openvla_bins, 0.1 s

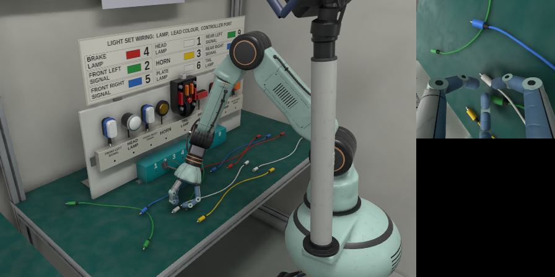R -104 231 1219, -33 94 1, 50 17 85, 24, tips 0 -20 132, 17 10 133, -17 10 133. Base. Camera 774, 2 -90 -44

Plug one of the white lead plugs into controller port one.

125 133 128 128 129 128 41 128 130 128 126 127 128 130 127 128 128 128 128
